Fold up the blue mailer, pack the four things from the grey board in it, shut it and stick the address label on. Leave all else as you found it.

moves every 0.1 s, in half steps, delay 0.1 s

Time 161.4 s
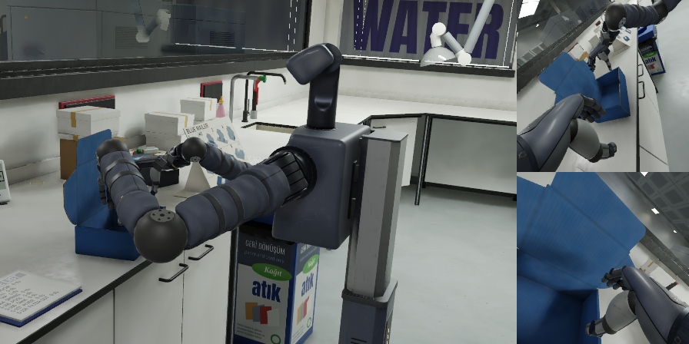C514 R420620676465593513414463534083t515498625i521596625m504596625r487596622l472597606e511620711 L423615592497599517520517403054t515488624i521419626m504418626r488418622l472416609e462592493

R581452583490508474500
R581452583490508474500
R581452583490508474500e543458549
R581452583488508475500e547450550
R582452585488508475500e563428560
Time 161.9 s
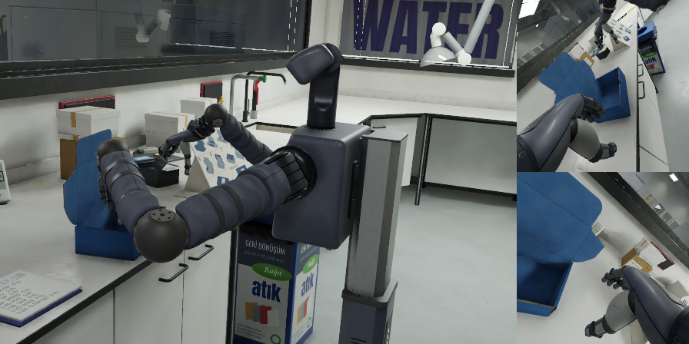C514 R443607698487599505411486543085t515497625i521596625m504596625r487597622l472597606e522611725 L423615592497599517520517403054t515488624i521419626m504418626r488418622l472416609e462592493

R575456577491508478500e571418557
R546472544494506487500e546444533
R514492512498502494500
hold
R496500499 L497500499502500499500
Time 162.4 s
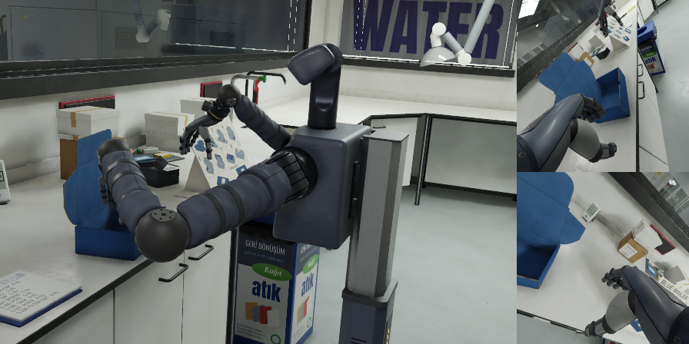C514 R457600710500600500412500547085t515497625i521596625m504596625r487597622l472597606e534596735 L423615593496599517520517403054t515488624i521419626m504418626r488418622l472416609e462592493

L500500500
hold
hold
hold
L499500498
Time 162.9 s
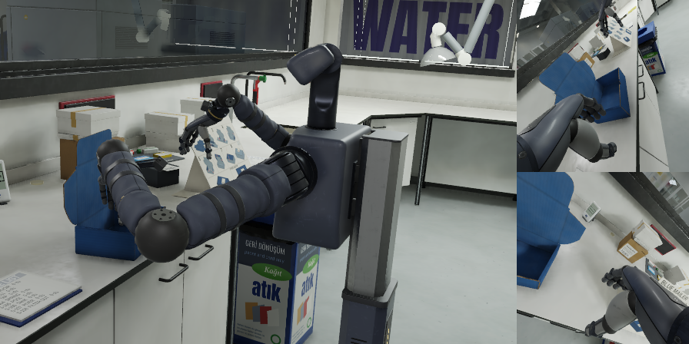C514 R456600710500600500412500547085t515497625i521596625m504596625r487597622l472597606e534596735 L423615593497598517520518404054t515488624i521419626m504418626r488418622l472416609e463592493

L501498497
L504498499
hold
hold
hold
Re508486506
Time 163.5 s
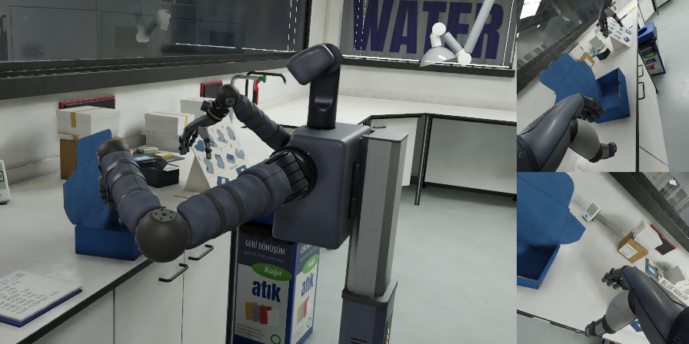C514 R456600710500600500412500547085t515497625i521596625m504596625r487597622l472597606e534596735 L423615592497598517520518404054t515488624i521419626m504418626r488418622l472416609e463592492

Re519466513
Re528452516
Re528448514
Re527448512
Re524452509 Le500502500
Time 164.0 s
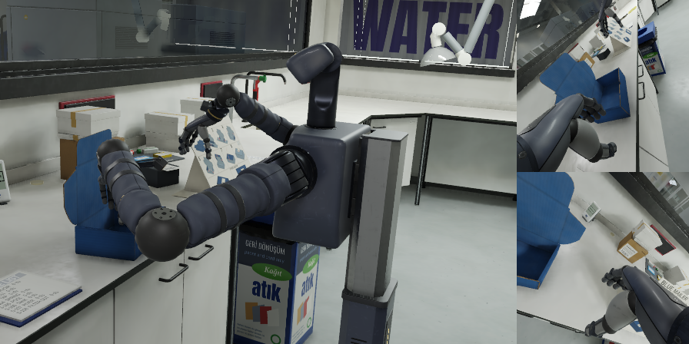C514 R456600710500600500412500547085t515497625i521596625m504596625r487597622l472597606e539587738 L423615592497598517520518404054t515488624i521419626m504418626r488418622l472416609e463591492

Re521452506 Le500502500
Re523454505
Re520452502
Re521450502
Re516456499
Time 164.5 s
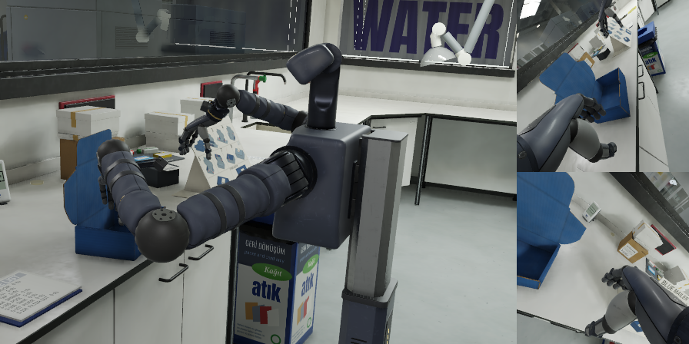C514 R456600710500600500412500547085t515497625i521596625m504596625r487597622l472597606e544574739 L423615592497598517520518404054t515488624i521419626m504418626r488418622l472416609e463592493

Re513454496
Re515454495
Re513458494
Re512456492
Re512454490
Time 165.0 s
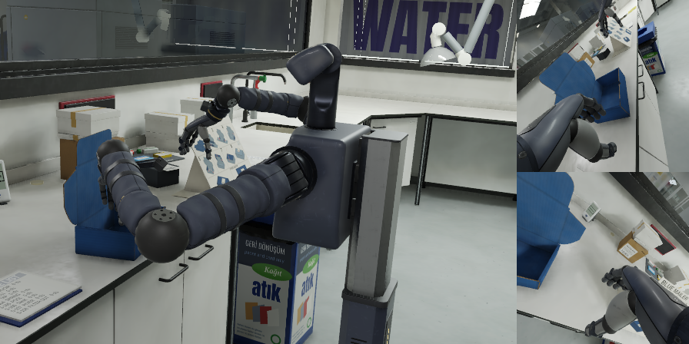C514 R456600710500600500412500547085t515497625i521596625m504596625r487597622l472597606e548562738 L423615592497598517520518404054t515488624i521419626m504418626r488418622l472416609e463592493

Re511454488
hold
hold
hold
hold
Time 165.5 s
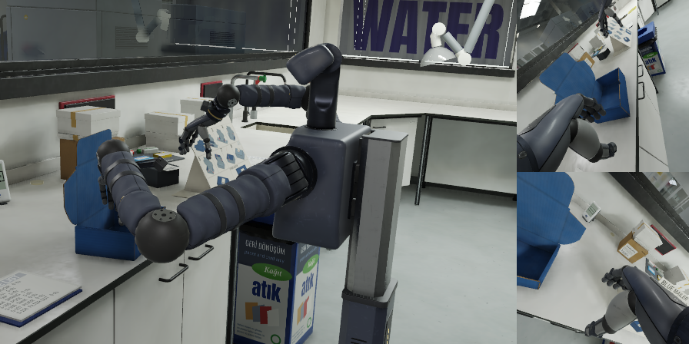C514 R456600710500600500412500547085t515497625i521596625m504596625r487597622l472597606e550553736 L423615592497598517520518404054t515488624i521419626m504418626r488418622l472416609e463592493

R500496500 L500494500e501488497
R500482500e502480499 L500482500e500476500
R500466500e502466499 L500466500e498466501
R502452499e502458499 L502454499e499462503
R502448499e500454500 L500448500e499456503
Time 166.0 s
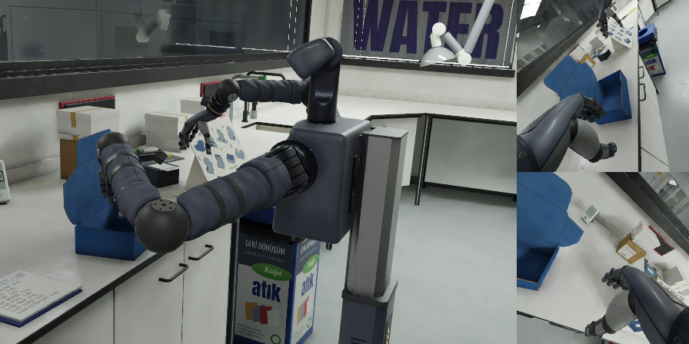C514 R456595710500600500412500547085t515497625i521596625m504596625r487597622l472597606e550549736 L423610592497598517520518404054t515488624i521419626m504418626r488418622l472416609e463587492

R500450500e500454500 L500452500e498454501
R498458501e500458500 L500458500e500456500
R500462500e500460500 L500462500e500460500
R500466500e501462502 L500466500e502462499
R500476500e501468502 L502476499e502466499
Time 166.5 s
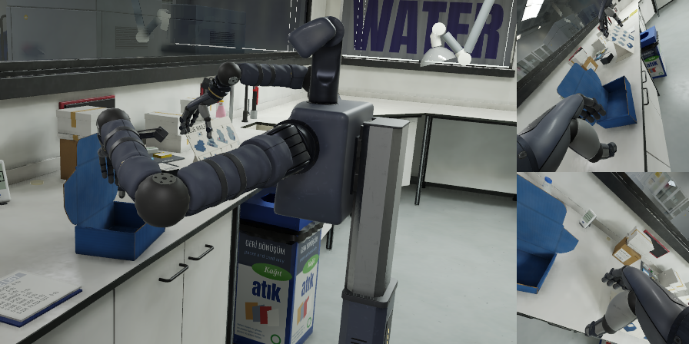C514 R456582710500600500412500547085t515497625i521596625m504596625r487597622l472597606e550537736 L423597592497598517520518404054t515488624i521419626m504418626r488418622l472416609e463576493

Le502482499
hold
hold
hold
L500498500
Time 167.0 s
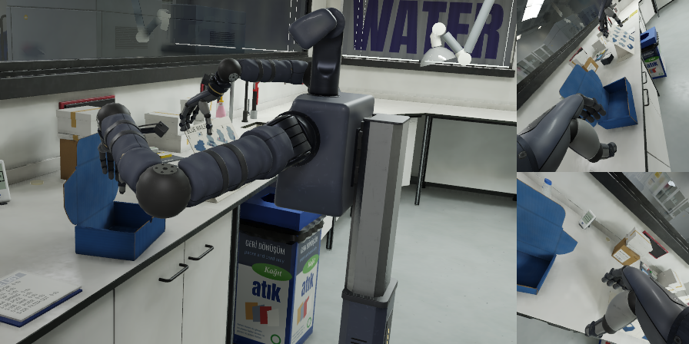C514 R456580710500600500412500547085t515497625i521596625m504596625r487597622l472597606e550533736 L423595592497598517520518404054t515488624i521419626m504418626r488418622l472416609e463571492

B500500501
B500500504
B500500510
B500500516
B500500522
B500500527
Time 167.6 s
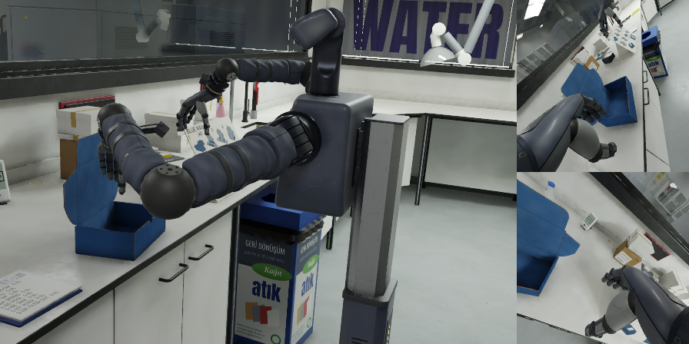C514 R453580708500600500411500545085t515497625i521596625m504596625r487597622l472597606e546533736 L423595589496598517522518404054t515488624i521419626m504418626r488418622l472416609e466571490

R499500498 L499500498 B500500533
B500500538
L501500497 B500500543
R499498498 B500500548
B500500553
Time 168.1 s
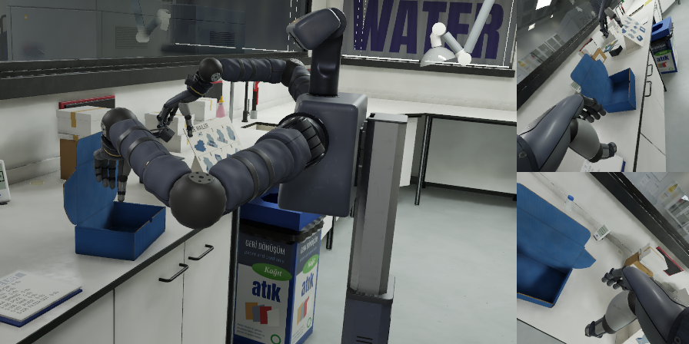C514 R440580694500600500406500533085t515497625i521596625m504596625r487597622l472597606e529533734 L426595572494598517534518408054t515488624i521419626m504418626r488418622l472416609e481571479

B500500557
B500500561
B500500565
R499500498 B500500568
R499500498500498500500 L501500497 B500500571
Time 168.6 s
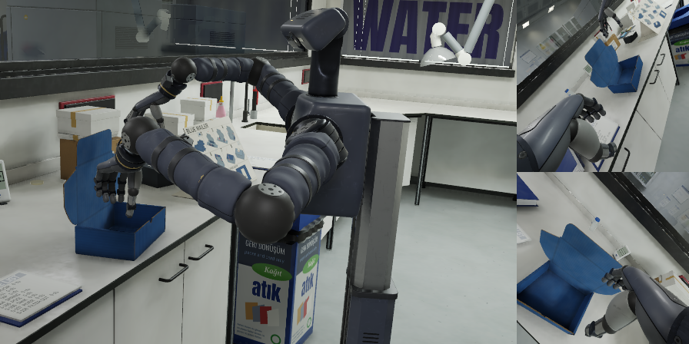C514 R421580666500600500401500511085t515497625i521596625m504596625r487597622l472597606e499533725 L435595544491598515554518418054t515488624i521419626m504418626r488418622l472416609e510571466

B500500575
B500500578
B500500580
B500500581
B500500583
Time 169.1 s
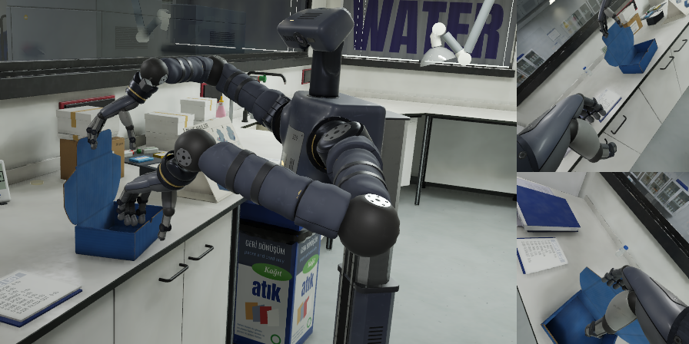C514 R408580625500600500402500481085t515497625i521596625m504596625r487597622l472597606e466533704 L456595512487598512575518437054t515488624i521419626m504418626r488418622l472416609e550571459

B499500584
B499500585
B500500585
B501500585
B500500585
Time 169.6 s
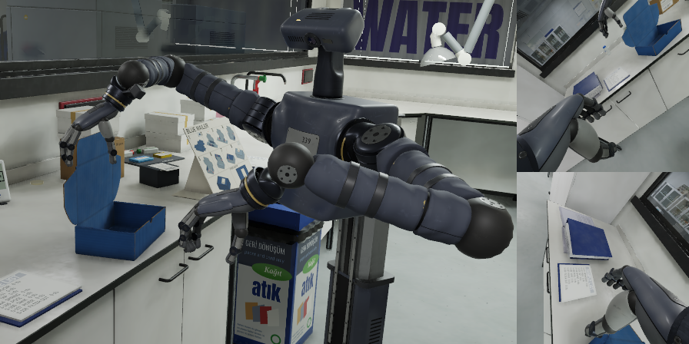C514 R408580577500600500413500451085t515497625i521596625m504596625r487597622l472597606e437533671 L489595486484598507592518464054t515488624i521419626m504418626r488418622l472416609e595571465

R500500500 B500500584
B500500583
B500500581
B500500579
B500500576
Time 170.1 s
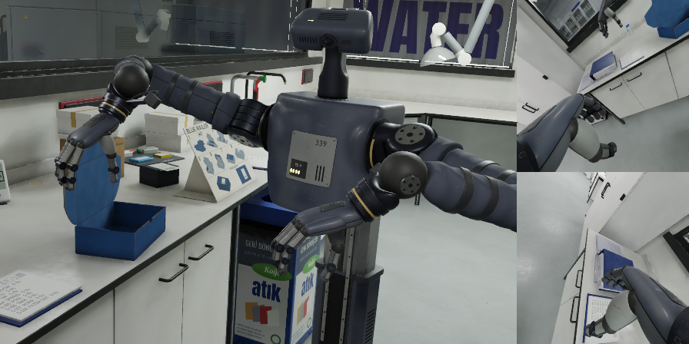C514 R420580537500600500430500428085t515497625i521596625m504596625r487597622l472597606e421533630 L524595472482598502598518491054t515488624i521419626m504418626r488418622l472416609e635571485

B500500573
B500500570
B500500567
B500500563
B500500559
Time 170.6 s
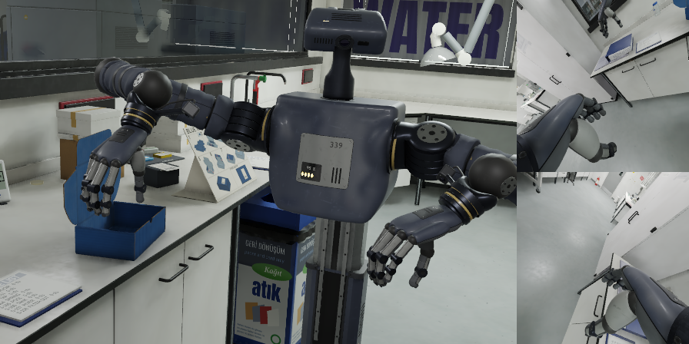C514 R446580499500600500455500411085t515497625i521596625m504596625r487597622l472597606e418533593 L565595469483598496596518521054t515488624i521419626m504418626r488418622l472416609e663571511

R499500503 L498498501 B500500554
B500500550
B500500545
B500500540
B500500535
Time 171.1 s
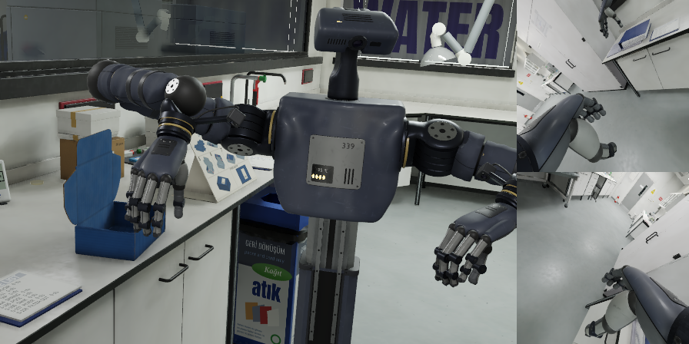C514 R468580479500600500474500403085t515497625i521596625m504596625r487597622l472597606e422533565 L591595474484598493590518540054t515488624i521419626m504418626r488418622l472416609e679571535

R498500501 L498500501 B500500530
B500500524
B500500518
R496500501500502500500 L497500499 B500500512
B500500507
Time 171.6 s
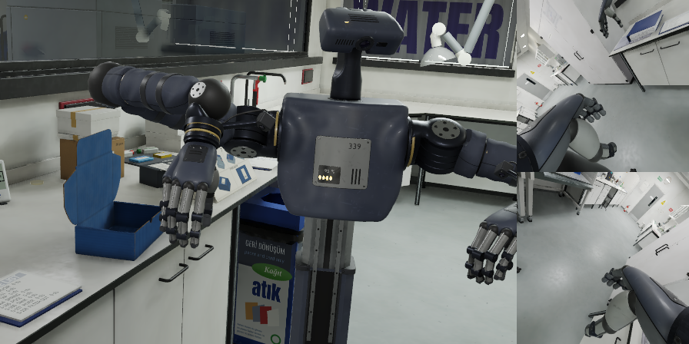C514 R481580471500600500484500401085t515497625i521596625m504596625r487597622l472597606e426533552 L603595478484598491585518549054t515488624i521419626m504418626r488418622l472416609e685571549

B498500502
B494500500
B488501500
B480501500
B473500501
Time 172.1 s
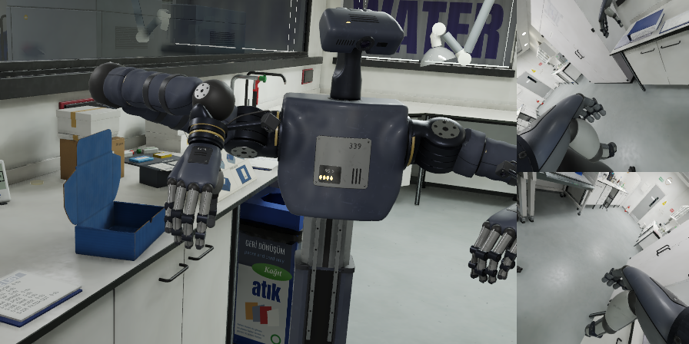C514 R482581472500600501485501401085t515497625i521596625m504596625r487597622l472597606e427533553 L605595481485598491584517551054t515488624i521419626m504418626r488418622l472416609e686571553

R501496508 B467500502
B460500501
B454500500
B449500501
B445500501
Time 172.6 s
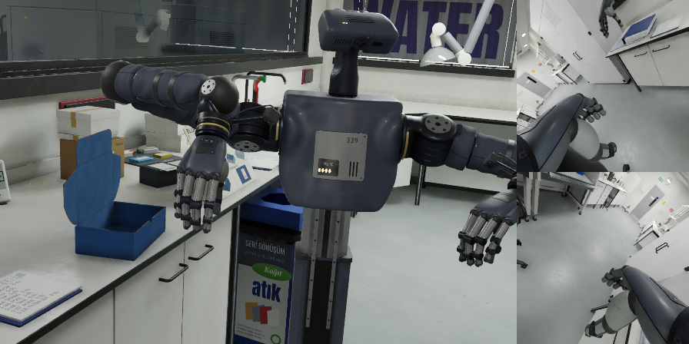C514 R484580492500600501485501401085t515497625i521596625m504596625r487597622l472597606e428533572 L606595501485598491584518551054t515488624i521419626m504418626r488418622l472416609e687571572

B440500501
B436500501
B433500501
B431500501
B430500501
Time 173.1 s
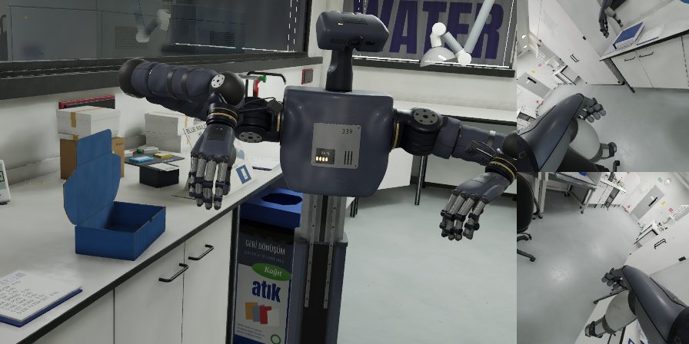C514 R486580525500600500485500401085t515497625i521596625m504596625r487597622l472597606e430533605 L609595534485598491584518551054t515488624i521419626m504418626r488418622l472416609e689571606

B429500501
B428500501
B429500501
B430500501
B432500501
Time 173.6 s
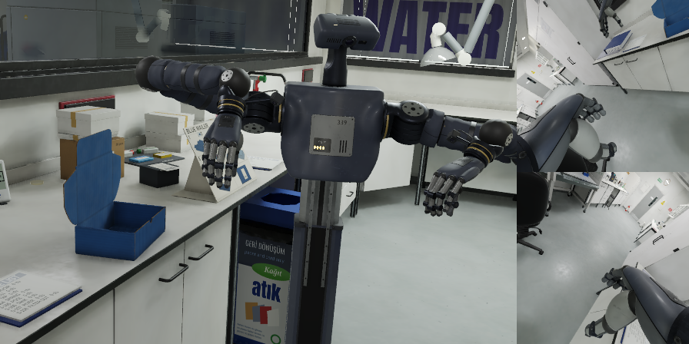C514 R489580564500600500486500401085t515497625i521596625m504596625r487597622l472597606e433533644 L611595574485598491584518551054t515488624i521419626m504418626r488418622l472416609e692571645

B435500501
B438500500
B442500500
B446500501
B451500501
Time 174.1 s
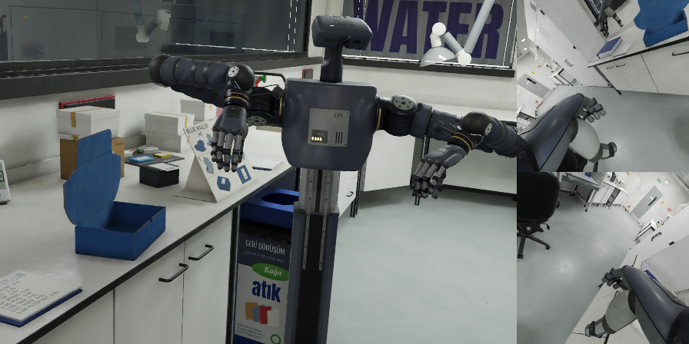C514 R491580600500600500486500401085t515497625i521596625m504596625r487597622l472597606e435533679 L614595609485598491584518551054t515488624i521419626m504418626r488418622l472416609e694571681

B457500500
B463500500
B469500500
B476500500
B483500500
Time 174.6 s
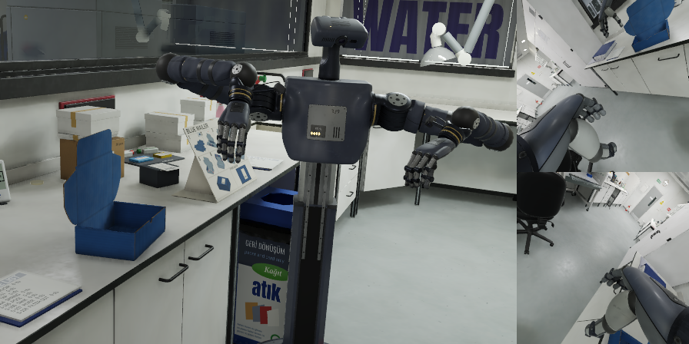C514 R493580622500600500486500401085t515497625i521596625m504596625r487597622l472597606e436533701 L615595632485598491584518552054t515488624i521419626m504418626r488418622l472416609e695571704

B490500500
hold
hold
hold
hold
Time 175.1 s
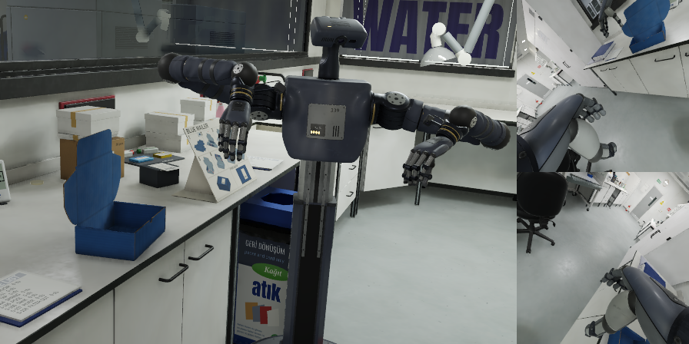C514 R493580627500600500486500401085t515497625i521596625m504596625r487597622l472597606e436533706 L615595637485598491584518552054t515488624i521419626m504418626r488418622l472416609e695571709

hold
hold
hold
hold
hold
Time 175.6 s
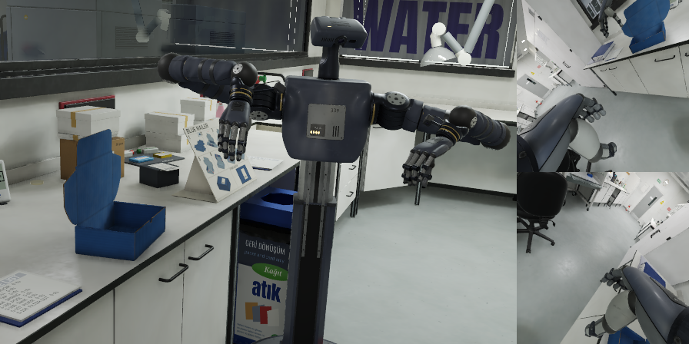C514 R493580627500600500486500401085t515497625i521596625m504596625r487597622l472597606e436533706 L615595637485598491584518552054t515488624i521419626m504418626r488418622l472416609e695571709

hold
B499500500
B498500500
B497500500
B496500500
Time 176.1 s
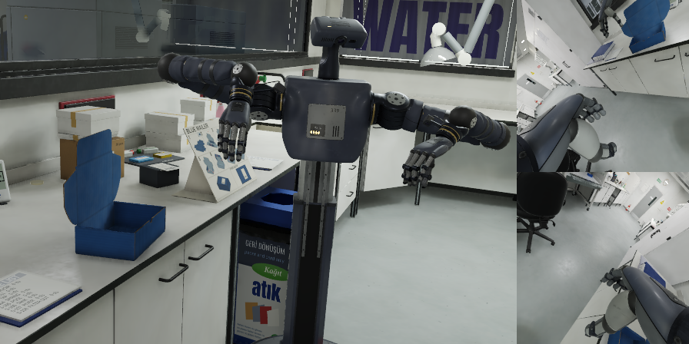C514 R493580627500600500486500401085t515497625i521596625m504596625r487597622l472597606e436533707 L615595637485598491584518552054t515488624i521419626m504418626r488418622l472416609e695571709

B495500500
B494500500
B494500500
B493500500
B492500500
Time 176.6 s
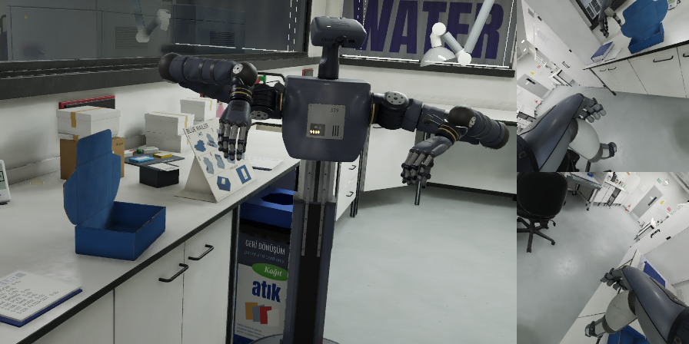C514 R493580630500600500486500401085t515497625i521596625m504596625r487597622l472597606e437533709 L615595640485598491584518552054t515488624i521419626m504418626r488418622l472416609e695571712

B492500501
B491500501
B490500500
B490500500
B490500500
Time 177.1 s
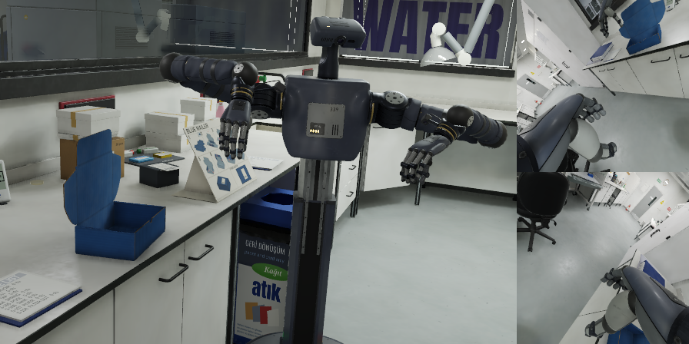C514 R493580635500600500486500401085t515497625i521596625m504596625r487597622l472597606e437533714 L616595644485598491584518552054t515488624i521419626m504418626r488418622l472416609e696571717

B490500500
B490500500
B489500500
B489500500
B489500500
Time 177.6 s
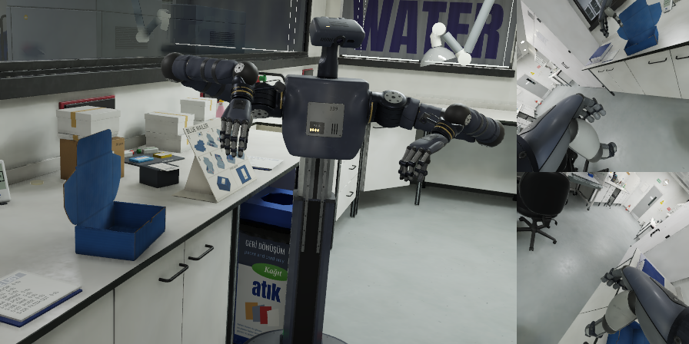C514 R494580640500600500486500401085t515497625i521596625m504596625r487597622l472597606e437533720 L616595650485598491584518552054t515488624i521419626m504418626r488418622l472416609e696571722

B490500500
B490500500
B490500500
B490500500
B491500500
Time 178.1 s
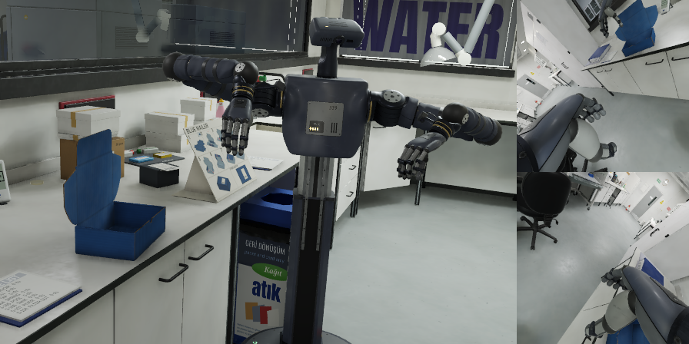C514 R494580646500600500486500401085t515497625i521596625m504596625r487597622l472597606e437533726 L616595656485598491584518552054t515488624i521419626m504418626r488418622l472416609e696571728

B492500500
B493500500
B493500500
B493500499
B494500499
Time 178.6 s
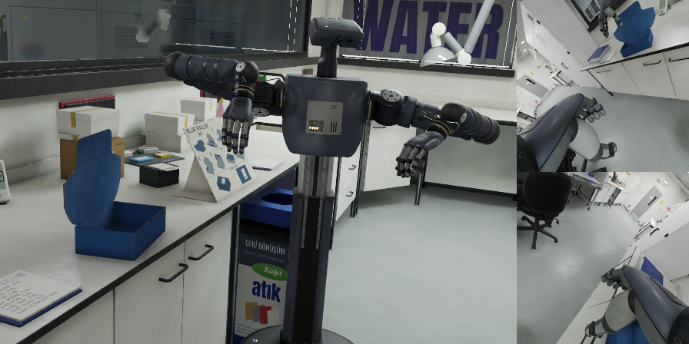C514 R494580650500600500486500401085t515497625i521596625m504596625r487597622l472597606e438533730 L617595660485598491584518552054t515488624i521419626m504418626r488418622l472416609e696571732

B495500500
B496500500
hold
B498500500
hold
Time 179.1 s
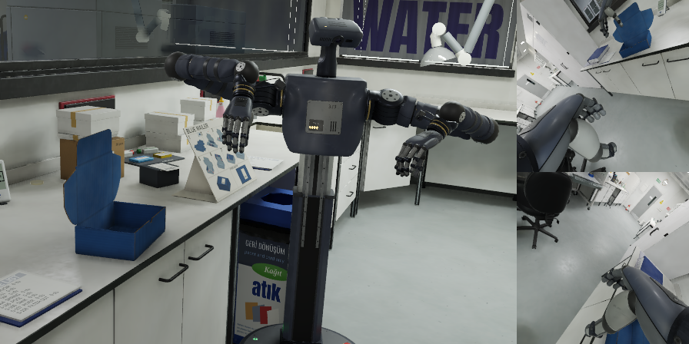C514 R494580653500600500486500401085t515497625i521596625m504596625r487597622l472597606e438533733 L616595663485598491584518552054t515488624i521419626m504418626r488418622l472416609e697571735

hold
hold
hold
hold
hold
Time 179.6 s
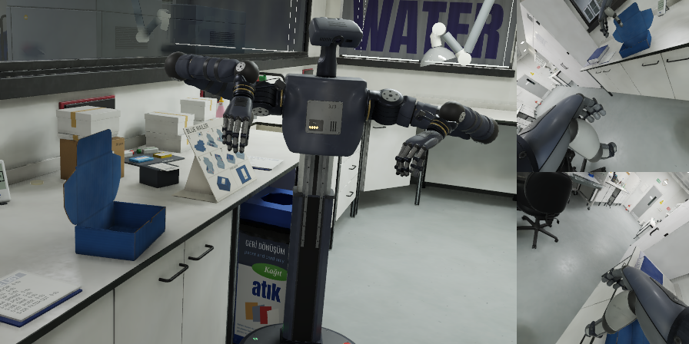C514 R494580653500600500486500401085t515497625i521596625m504596625r487597622l472597606e438533733 L617595663485598491584518552054t515488624i521419626m504418626r488418622l472416609e697571735

hold
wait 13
B500500499
B500500496
B500500495
hold
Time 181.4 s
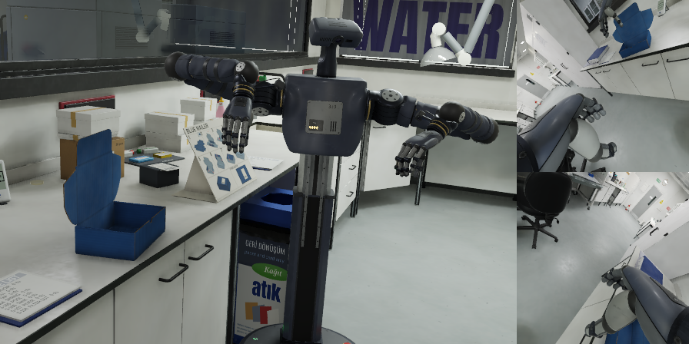C514 R494580654500600500486500401085t515497625i521596625m504596625r487597622l472597606e438533733 L616595663485598491584518551054t515488624i521419626m504418626r488418622l472416609e696571734

hold
hold
hold
hold
hold
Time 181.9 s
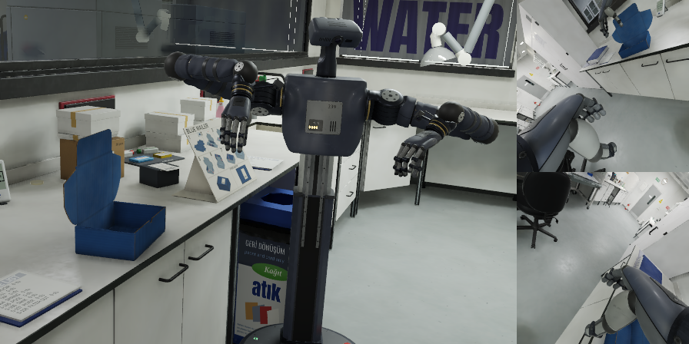C514 R493580654500600500485500401085t515497625i521596625m504596625r487597622l472597606e437533734 L615595663485598491584518551054t515488624i521419626m504418626r488418622l472416609e696571734

hold
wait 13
B501500497
B502500492
B503500488
B503500485
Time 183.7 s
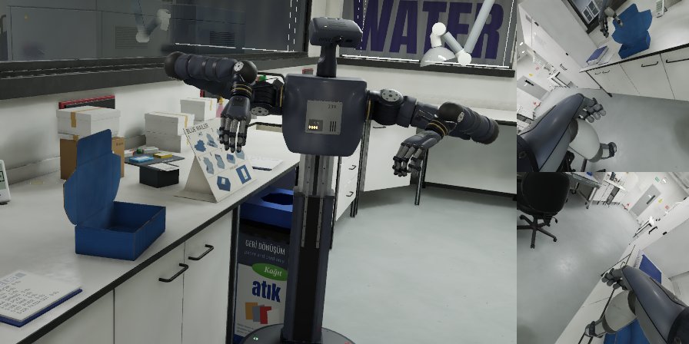C514 R492580654500600500484500401085t515497625i521596625m504596625r487597622l472597606e437533735 L614595662485598491585518550054t515488624i521419626m504418626r488418622l472416609e696571732

B503500485
B503500486
B503500489
B502500492
hold
